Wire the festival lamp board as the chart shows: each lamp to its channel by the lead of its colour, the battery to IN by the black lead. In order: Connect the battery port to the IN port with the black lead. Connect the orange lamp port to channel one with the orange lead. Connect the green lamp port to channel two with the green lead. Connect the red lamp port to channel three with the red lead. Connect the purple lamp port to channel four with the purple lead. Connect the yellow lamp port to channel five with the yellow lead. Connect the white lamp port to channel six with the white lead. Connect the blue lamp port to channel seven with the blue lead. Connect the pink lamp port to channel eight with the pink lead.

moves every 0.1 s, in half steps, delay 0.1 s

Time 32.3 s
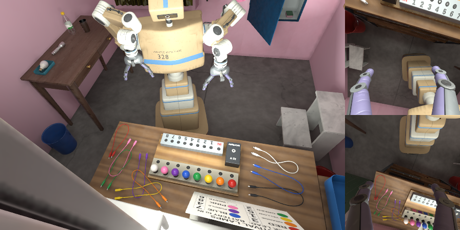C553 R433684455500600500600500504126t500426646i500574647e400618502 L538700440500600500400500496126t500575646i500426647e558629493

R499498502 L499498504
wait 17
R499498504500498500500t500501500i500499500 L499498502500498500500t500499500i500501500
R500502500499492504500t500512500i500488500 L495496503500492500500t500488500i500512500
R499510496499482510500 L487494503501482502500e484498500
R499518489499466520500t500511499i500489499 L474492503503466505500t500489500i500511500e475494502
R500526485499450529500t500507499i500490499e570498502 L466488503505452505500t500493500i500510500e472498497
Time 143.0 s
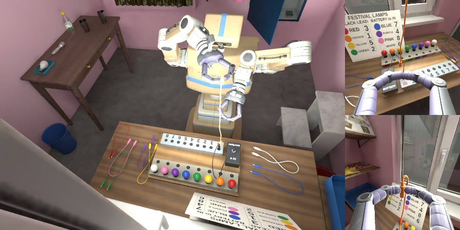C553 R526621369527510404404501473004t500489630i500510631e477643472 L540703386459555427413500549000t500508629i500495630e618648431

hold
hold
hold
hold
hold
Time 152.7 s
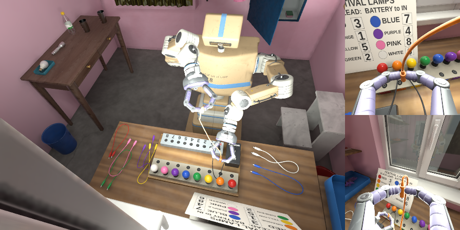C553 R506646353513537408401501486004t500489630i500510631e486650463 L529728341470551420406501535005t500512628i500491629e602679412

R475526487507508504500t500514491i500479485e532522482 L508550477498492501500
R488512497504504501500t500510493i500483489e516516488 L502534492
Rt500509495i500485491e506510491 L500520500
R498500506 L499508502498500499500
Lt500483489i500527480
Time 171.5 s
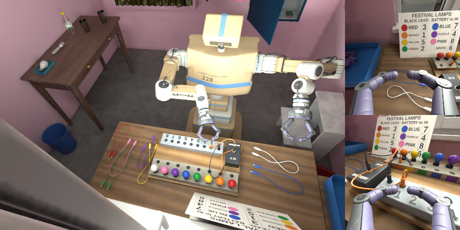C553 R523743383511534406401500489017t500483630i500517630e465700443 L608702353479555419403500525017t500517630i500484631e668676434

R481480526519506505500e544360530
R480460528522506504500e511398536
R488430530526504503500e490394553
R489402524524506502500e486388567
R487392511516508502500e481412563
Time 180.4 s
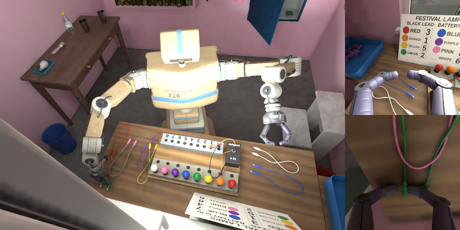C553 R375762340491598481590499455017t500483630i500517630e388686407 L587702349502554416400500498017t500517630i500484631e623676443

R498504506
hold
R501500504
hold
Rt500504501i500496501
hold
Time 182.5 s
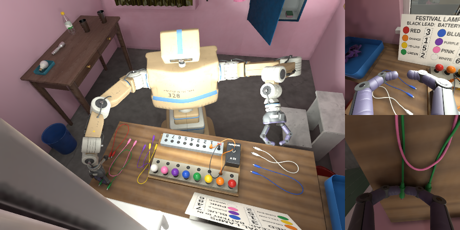C553 R375761340491598481590499456005t500489629i500510630e388686407 L587702349502554416400500498017t500517630i500484631e623676443

R503434503500498500500t500507496i500488493
R507410504500492500500
R513402506498484501500
R525410509496468501500t500509495i500485491
R534430511495452503500
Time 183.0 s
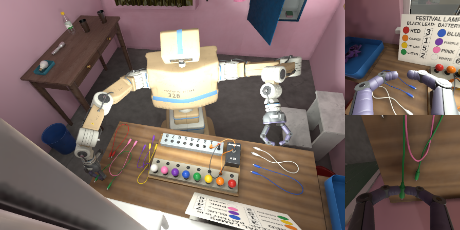C553 R378741340493597478594499467005t500489629i500510630e393675408 L587702349502554416400500498017t500517630i500484631e623676443

R543446509495438505500
R550454507494430507500t500511493i500482488
R552458508495426511500t500513492i500480486e504464518
R552458508498426516500t500514490i500477483
R548458507499430520500t500516489i500475481
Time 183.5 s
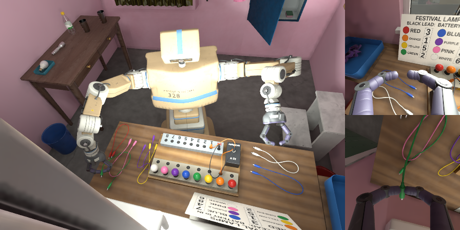C553 R390729341500596473596507526005t500489629i500510630e391666415 L587702349502554416400500498017t500517630i500484631e623676443

R547456504497430526500t500515490
R543454503498434532500t500512492i500480486
R536452504498438537500t500514491i500477484
R534448503499438543500t500513491i500478484
R529446501498442547500t500510494i500483489
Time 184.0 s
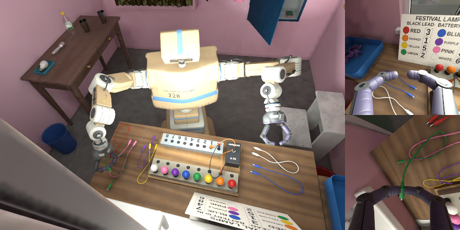C553 R399718341491595470565529570004t500489629i500510630e398658417 L587702349502554416400500498017t500517630i500484631e623676443

R523442500497446551500t500506496i500488492
R517438498494450554500
R513434497493452558500
R509428498492456562500
R503422497491458564500
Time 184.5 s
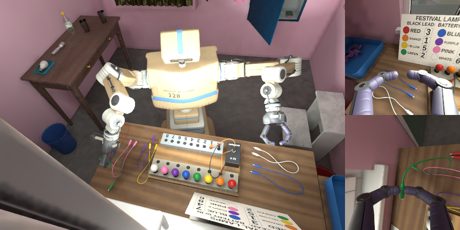C553 R404703340464582456507549587005t500488629i500510630e411648422 L587702349502554416400500498017t500517630i500484631e623676443

R499416496489462563500e531476525
R494408492489462563500e519482522
R492404492489464563500t500508496i500486492e512482524
R490394491489464565500i500487492e500484525
R490386489489464563500t500509495i500485491e476490519
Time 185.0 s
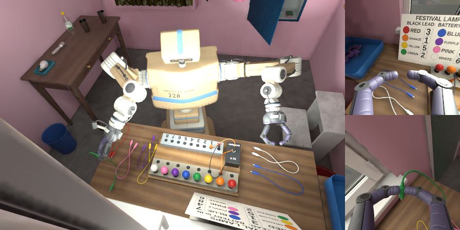C553 R403676336444547432446541573005t500488629i500510630e417640431 L587702349502554416400500498017t500517630i500484631e623676443

R491380487488464559500t500511493i500482488e456494517
R492372485489460557500t500513492i500480486e441498519
R496372484488458551500t500514490i500478483e427506518
R498368483490456545500t500516489i500475481e418516511
R500376484491458535500i500474480e424522505
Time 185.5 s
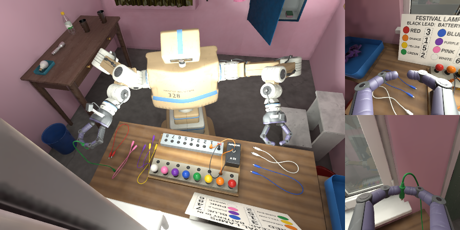C553 R402647332454518413414514548004t500489629i500510630e406640436 L587702349502554416400500498017t500517630i500484631e623676443

R502392484491462527500t500517488i500473479e440526499
R503418488493470517500e460524495
R502450494495480509500
R501474498497488503500t500516489i500475481
Rt500513492i500479486
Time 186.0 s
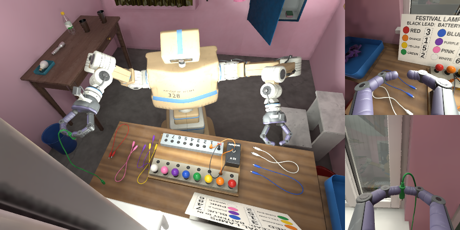C553 R404626328476508403403499524004t500489629i500510630e394644437 L587702349502554416400500498017t500517630i500484631e623676443

R498496501498498499500t500509495i500484490
Rt500508496i500487492
hold
hold
hold
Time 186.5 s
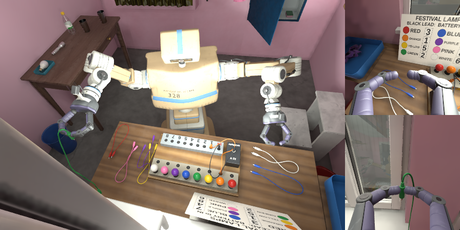C553 R404626328477508403403500523005t500489629i500510630e393644437 L587702349502554416400500498017t500517630i500484631e623676443

R499498502
R498498499
hold
hold
hold
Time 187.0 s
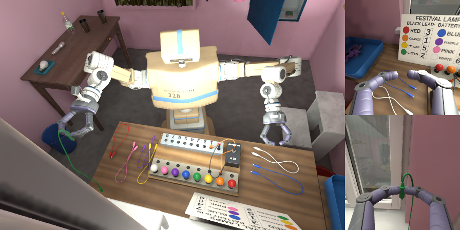C553 R403626328477508403403500523005t500489629i500510630e393644437 L587702349502554416400500498017t500517630i500484631e623676443

hold
hold
hold
hold
hold
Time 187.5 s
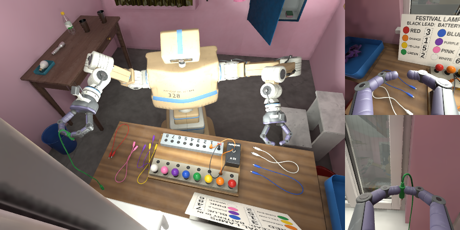C553 R403626328477507403403500523005t500489629i500510630e393644437 L587702349502554416400500498017t500517630i500484631e623676443

hold
hold
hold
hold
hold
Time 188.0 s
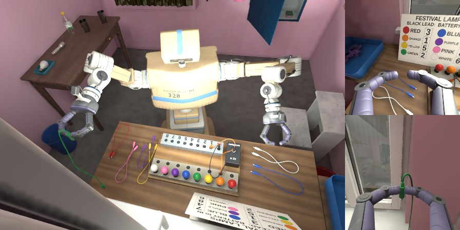C553 R403626328477508403403500523005t500489629i500510630e393644437 L587702349502554416400500498017t500517630i500484631e623676443

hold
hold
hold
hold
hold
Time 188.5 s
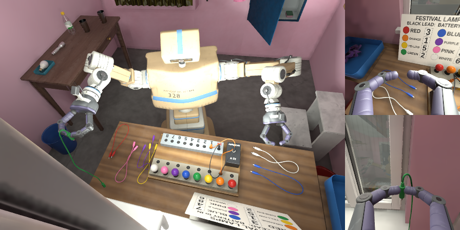C553 R403626328477507403403500523005t500489629i500510630e393644437 L587702349502554416400500498017t500517630i500484631e623676443

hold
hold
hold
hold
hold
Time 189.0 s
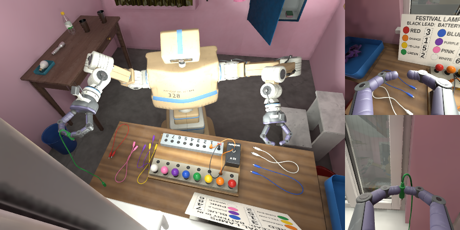C553 R403626328477507403403500523005t500489629i500510630e393644437 L587702349502554416400500498017t500517630i500484631e623676443

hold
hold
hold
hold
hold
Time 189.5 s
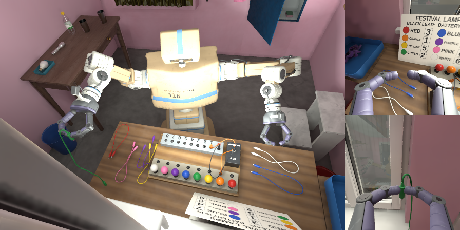C553 R403626328477507403403500523005t500489629i500510630e393644437 L587702349502554416400500498017t500517630i500484631e623676443

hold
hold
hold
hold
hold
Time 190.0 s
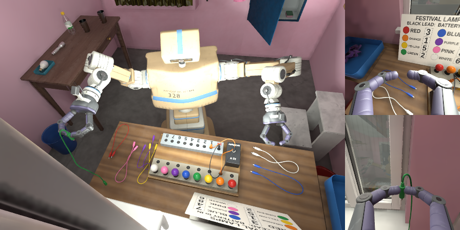C553 R403626328477507403403500523005t500489629i500510630e393644437 L587702349502554416400500498017t500517630i500484631e623676443

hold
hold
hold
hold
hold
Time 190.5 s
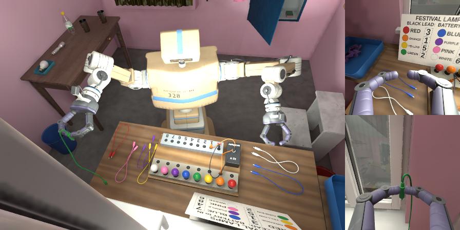C553 R403626328477507403403500523005t500489629i500510630e393644437 L587702349502554416400500498017t500517630i500484631e623676443

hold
R513496506500498500500 Lt500497500i500502500
R529496506500494500500 Lt500494500i500505500
R558494507500488500500
R583492508500484500500 Lt500496500i500505500
R605490509498480499500 Lt500497500i500505500
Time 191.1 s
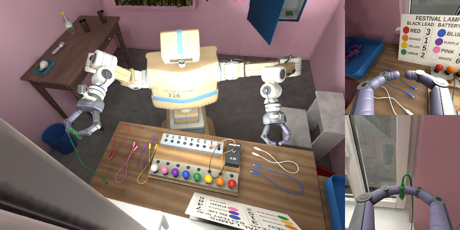C553 R412626328482508402402500518005t500489629i500510630e395643436 L587702349502554416400500498008t500512630i500488631e623676443

R617490511500476500500 Lt500497500i500505500
R621490512500474500500 Lt500496500i500505500
R621488512500474500500 L495496503t500496500i500505500
R622490510500476500500 L487496503t500498500i500501500
R622488510498476499500 L472496503500502500500t500496497i500508495
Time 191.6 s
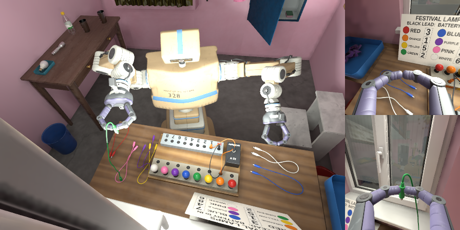C553 R443623330503507400400500497005t500489629i500510630e404641434 L587702349502554416400500498000t500507631i500493631e623676443

R621490512498476499500 L441498503500504500500t500498498i500504497e476470481
R619490511500474500500 L410498503500508500500i500504498e460456471
R607490510500476500500 L383496504500510500500e442442462
R591490508498480499500 L368498504500510500500e426442451
R564492507498486499500 L362498505500510500500e414440450
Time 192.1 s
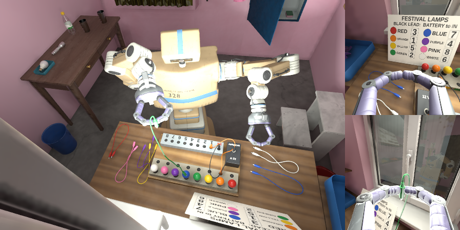C553 R476621332524507403403499476005t500489629i500510630e421640431 L563702350497554416400500504000t500507630i500494631e611664434

R538494506501492498500t500509495i500485491 L364500505500510500500e406444456
R517496507i500487492 L362498506500512500500t500499499e399452459
R503498505498498499500 L366498506500512500500i500503498e399468461
L362498505500512500500e394478461
L364498505500510500500e393486467
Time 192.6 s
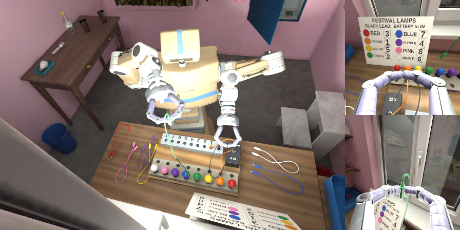C553 R482621332528507404404500472005t500489629i500510630e425640431 L532702350490554417401501512000t500508630i500494630e591654426

L364498505499510502500e391492473
L366498506499512502500e394498480
L375498504500512500500t500499499
L391498504500510500500
L420498504
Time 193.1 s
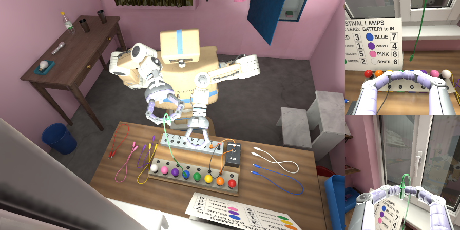C553 R481621332528507404404500472005t500489629i500510630e424641431 L496703351482555419402500522000t500508630i500494630e558652421

L447498504498504501500i500502499
L476498504
hold
hold
hold
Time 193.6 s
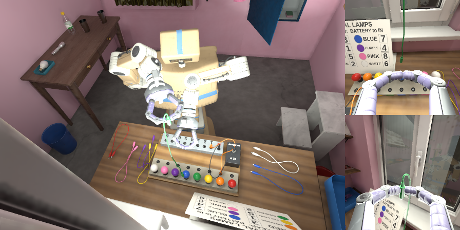C553 R481621332528507404404500472005t500489629i500510630e424641431 L489703351481555418403500523000t500508630i500494630e552653421

hold
hold
hold
R501496502 L504498501
hold
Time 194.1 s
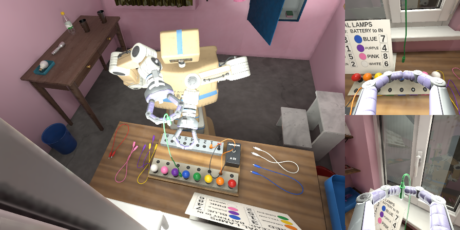C553 R481621332528507404404500472005t500489629i500510630e424641431 L489703351480554418403500523000t500508630i500494630e553653421

hold
R501498504
hold
Lt500499499
hold
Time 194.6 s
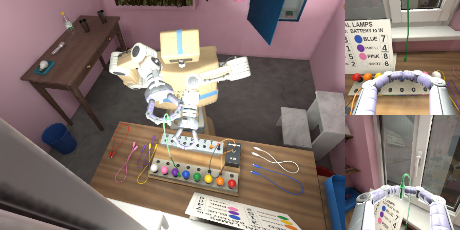C553 R481621332528507404404500472005t500489629i500510630e424641431 L489703351480554418403500523000t500508630i500494630e553653420

hold
hold
hold
hold
hold
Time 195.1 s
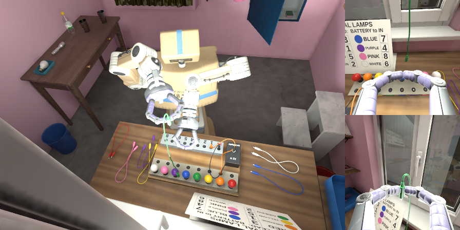C553 R481621332528507404404500472005t500489629i500510630e424641431 L489703351480554418403500523000t500508630i500494630e553653420

hold
hold
hold
hold
hold
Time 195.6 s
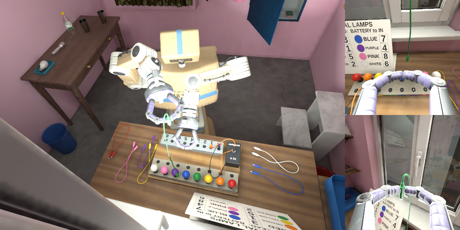C553 R481621332528507404404500472005t500489629i500510630e424641431 L489703351480554418403500523000t500508630i500494630e553653420

hold
hold
B499501499
B495507493
B487517484
